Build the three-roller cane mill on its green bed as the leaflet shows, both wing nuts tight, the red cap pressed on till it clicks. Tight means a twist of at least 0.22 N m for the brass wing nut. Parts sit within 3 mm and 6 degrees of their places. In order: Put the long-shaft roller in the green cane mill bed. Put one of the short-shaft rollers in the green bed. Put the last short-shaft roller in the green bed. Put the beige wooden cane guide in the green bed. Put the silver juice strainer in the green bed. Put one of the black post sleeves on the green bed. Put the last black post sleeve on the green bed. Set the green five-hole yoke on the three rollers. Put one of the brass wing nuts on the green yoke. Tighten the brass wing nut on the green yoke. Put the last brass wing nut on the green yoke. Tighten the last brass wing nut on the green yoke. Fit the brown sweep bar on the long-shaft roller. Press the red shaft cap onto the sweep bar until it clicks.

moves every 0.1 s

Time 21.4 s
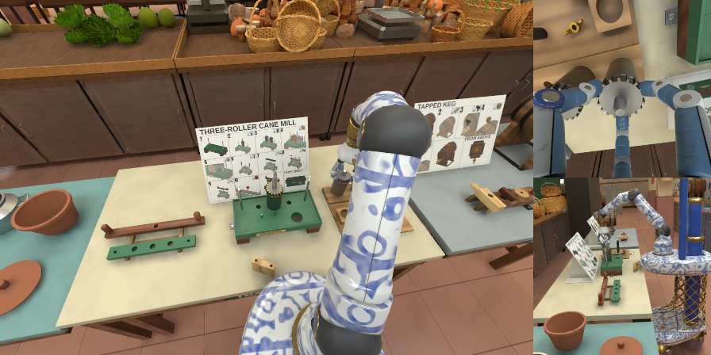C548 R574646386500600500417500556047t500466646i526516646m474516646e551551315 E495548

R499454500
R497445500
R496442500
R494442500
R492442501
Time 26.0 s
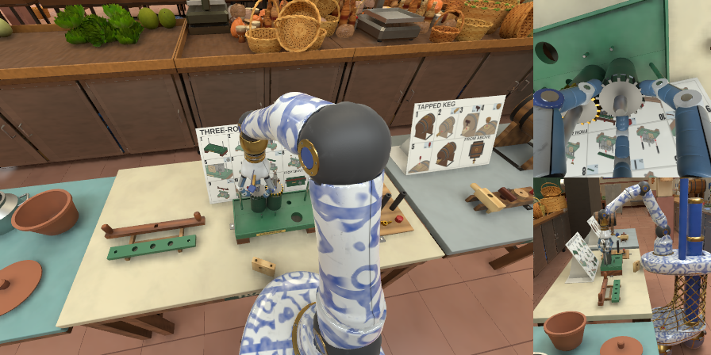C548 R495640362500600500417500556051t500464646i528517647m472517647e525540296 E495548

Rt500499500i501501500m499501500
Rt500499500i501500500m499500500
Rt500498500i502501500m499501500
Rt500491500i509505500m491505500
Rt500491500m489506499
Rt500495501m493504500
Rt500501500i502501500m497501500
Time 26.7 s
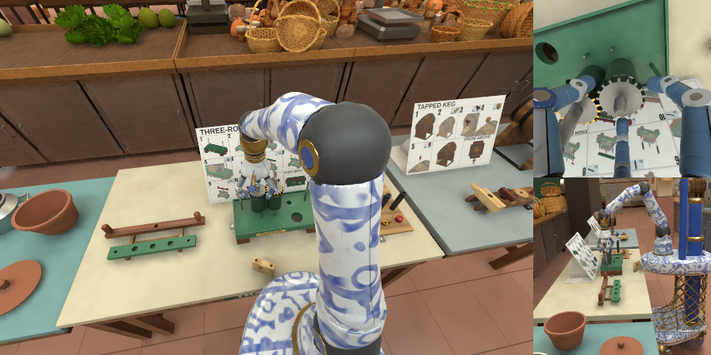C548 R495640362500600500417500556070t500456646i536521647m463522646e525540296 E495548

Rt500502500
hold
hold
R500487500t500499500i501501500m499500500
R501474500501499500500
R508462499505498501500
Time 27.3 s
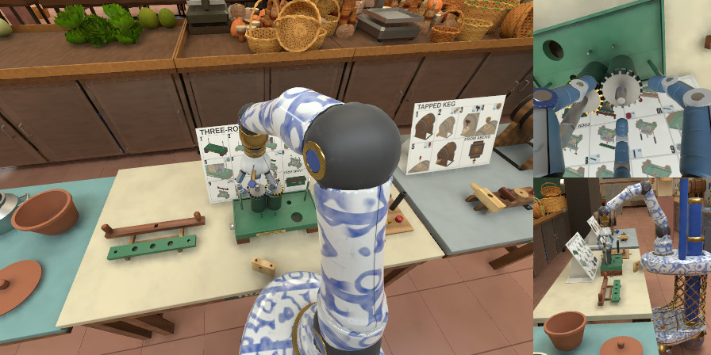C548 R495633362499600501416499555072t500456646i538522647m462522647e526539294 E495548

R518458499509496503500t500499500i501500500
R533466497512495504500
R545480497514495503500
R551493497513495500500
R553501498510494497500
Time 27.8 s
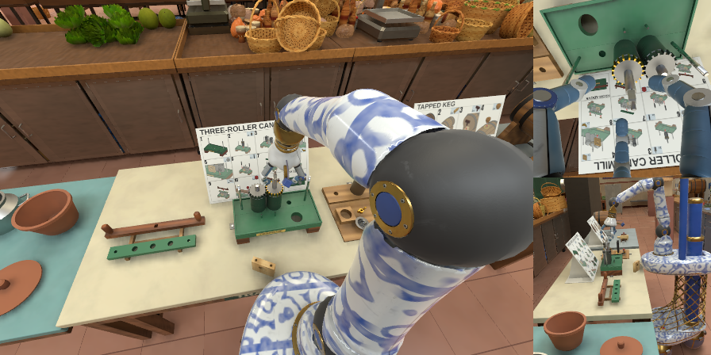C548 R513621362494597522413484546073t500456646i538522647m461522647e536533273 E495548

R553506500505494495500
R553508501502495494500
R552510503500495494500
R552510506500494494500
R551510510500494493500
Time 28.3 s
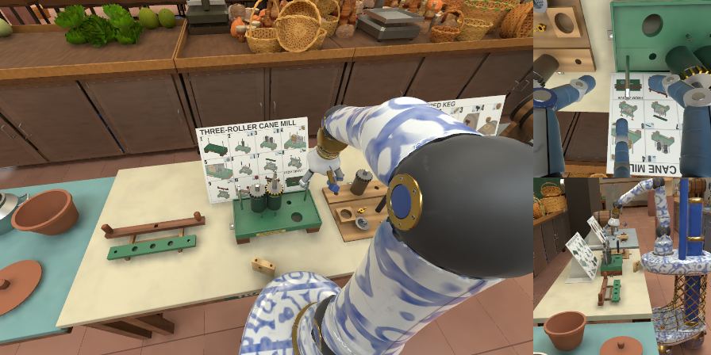C548 R544626364500596527406491534073t500456646i538522647m461522647e539532272 E495548

R551510513500494493500
R550510517501494493500
R549510520500495494500
R548509523499495495500
R547510525496494496500
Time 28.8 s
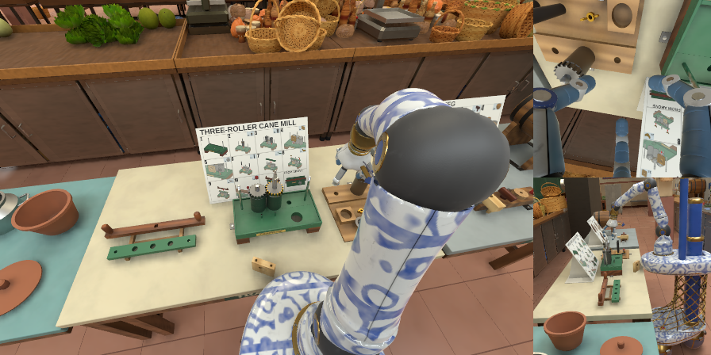C548 R571631374507596526403500524073t500456646i538522647m461522647e542535286 E495548

R547510528491495498500
R546510529487495500500
R544512529486495502500
R541514527487496504500
R530517519490497503500
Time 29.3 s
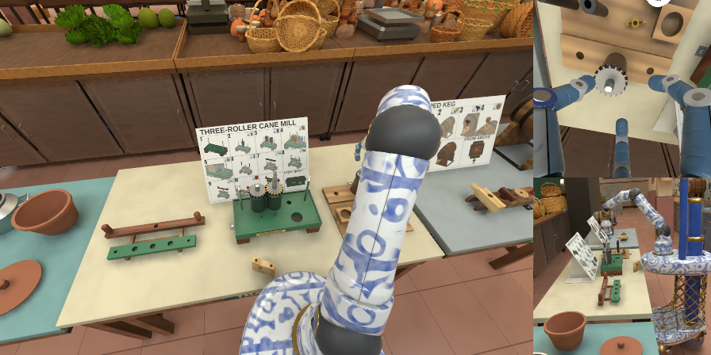C548 R592637386502600505401501515073t500456646i538522647m461522647e554551314 E495548

R517518510494498502500
R505511504
hold
hold
hold
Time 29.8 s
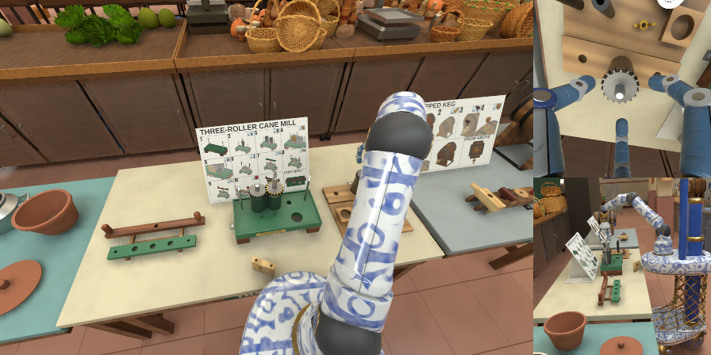C548 R596642389500600500401500513073t500456646i538522647m461522647e558557320 E495548

R500509502t500503500i497498500m503499500
R500518504t500505500i495497500m504498500
R500522504t500505500m504498500
R500520501t500505500i495497500m504498500
R500512500t500505500i495497500m504498500
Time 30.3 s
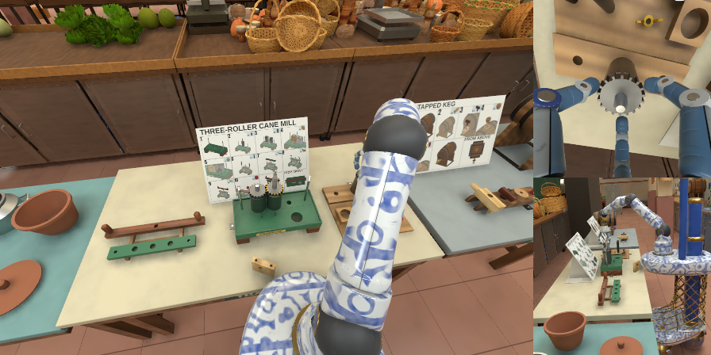C548 R596650390500600500401500513062t500461647i533519647m465520647e559560323 E495548

Rt500505500i495497500m504498500
Rt500505500i495497500m504497500
Rt500499500i495497500m504497500
Rt500499500i499500500m504497500
Rm505498500
Ri500500499m505498500
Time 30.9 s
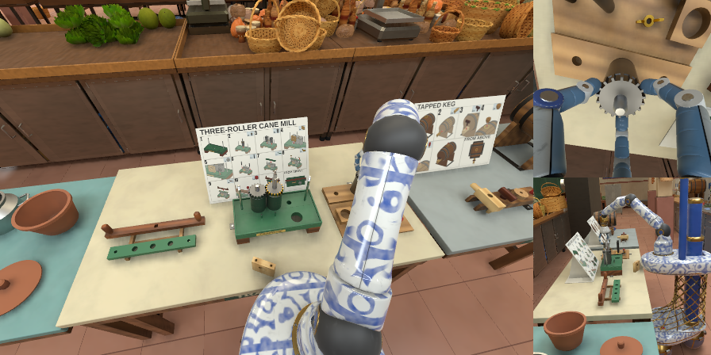C548 R596651390500600500401500513053t500463647i529517647m471516647e559560323 E495548

Rt500507498i491495497m507496498
Rt500520494i475485489m522487490
Rt500531487i462478477m534480478
Rt500533485i459477473m538478474
Ri460477473
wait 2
R500490500
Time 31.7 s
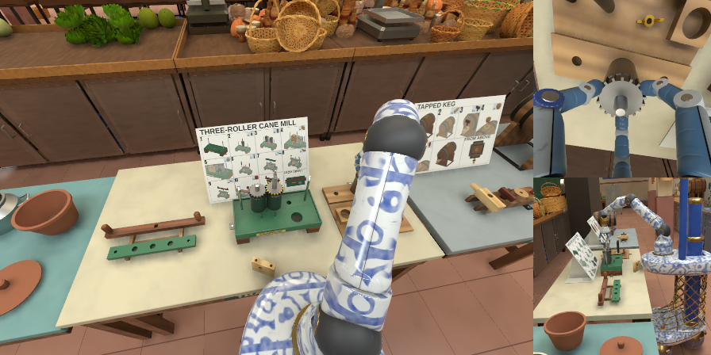C548 R596651390500600500401500513048t500466646i527516646m474514646e559561323 E495548

R498480500e494494496
R491469500
R480461501
R468460502
R459463502
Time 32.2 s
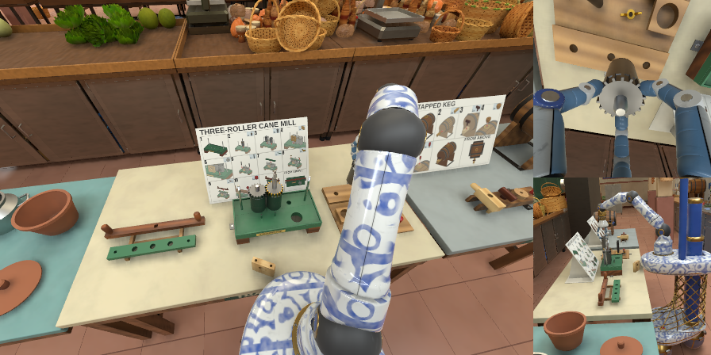C548 R586635391500600500401500513048t500466646i527516646m474514646e553555319 E495548

R454466502
R454467502m538480474
R454467499500500501500
R454467496
R455466491
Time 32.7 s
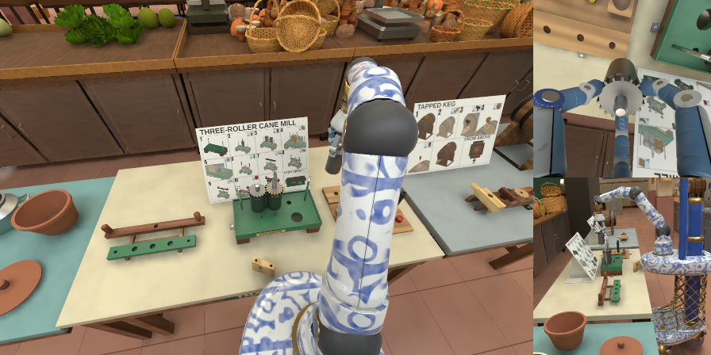C548 R564621390500600500401500513048t500466646i527516646m474514646e543548312 E495548

R457466487
R459466481
R460467477
R461469473500500501500
R462475470
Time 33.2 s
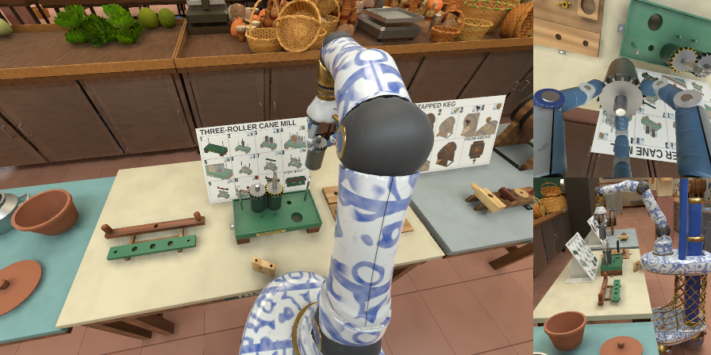C548 R542604380500600501401500513048t500466646i527516646m474514646e537540298 E495548

R464493470
R467514472
R475534479
R485545486
R493550493
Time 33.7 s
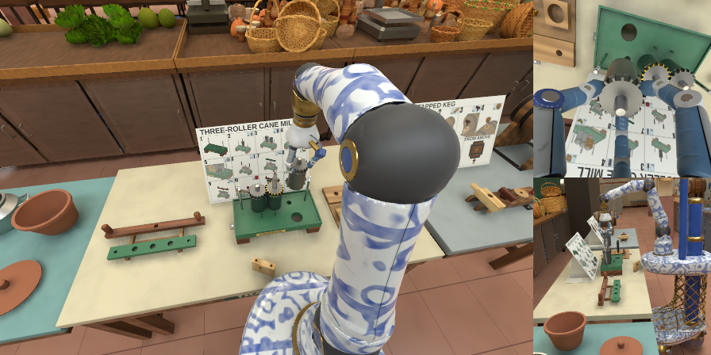C548 R526618367500600500401500513048t500466646i527516646m474514646e534536288 E495548

R496548496
R498538497
R500526498i461475474m539480474
R501512499
hold
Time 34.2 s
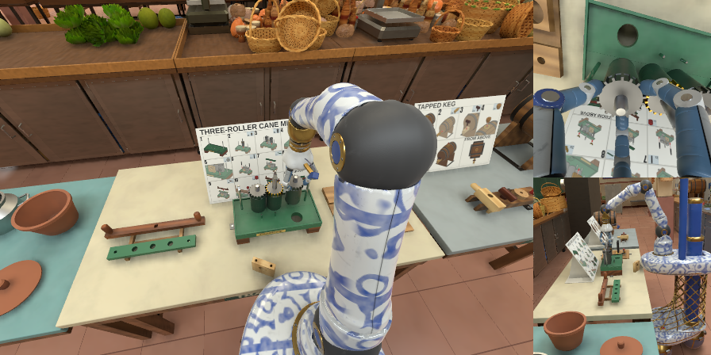C548 R526635367500600500401500513048t500466646i528516647m475515646e533538292 E495548

hold
hold
R495500501
R491503501499500500500
R493505501
R497506500
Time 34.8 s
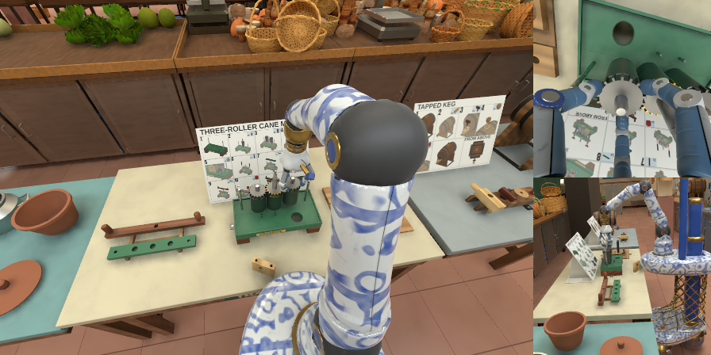C548 R523637367500600499401500513048t500466646i528516647m475515646e532538294 E495548

R499507499
R500507499e495502503
R500503500i460476473m538480474
R500499500
hold
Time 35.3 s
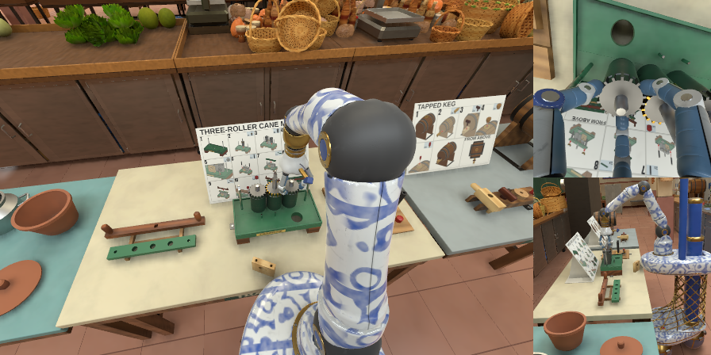C548 R523640367499600499401500513048t500466646i528516647m475515646e531539296 E495548

hold
R500499500t500517494i477487490m521489490
Rt500499500i499500500m501500500
Ri501500500m499500500
Rt500499500i501500500m499500500
Rt500499500i501500500m499501500
R500500499t500498500i502501500m499501500
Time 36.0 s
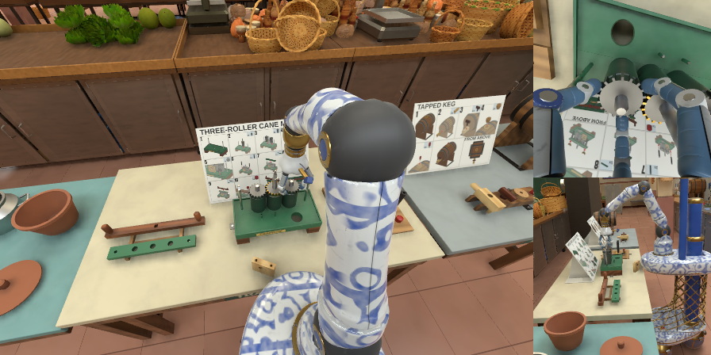C548 R523640367499600499401500513054t500463646i530517647m472517647e531539296 E495548

Rt500491500i509505499m490506499
Ri508504499m489506499
Rt500495501i505503500m492504500
Rt500500501m497501500
Rt500502500
hold
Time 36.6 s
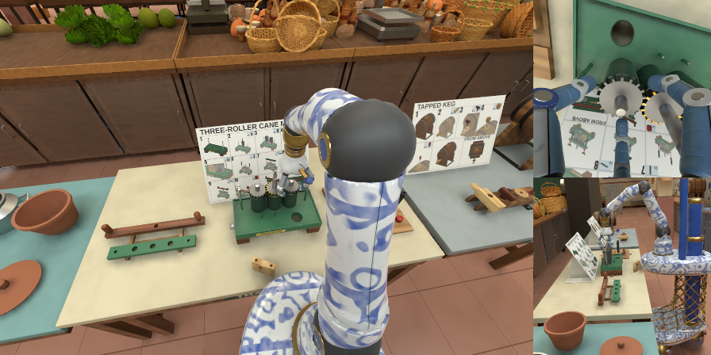C548 R523640367499600499401500513071t500456647i538522647m462522646e531539296 E495548

hold
R500487500t500494500i505503500m496503500
R502475497501498500500t500488500i509506499m491506500
R507472483504492501500t500485500i513507499m487507500
R513475467508486501500
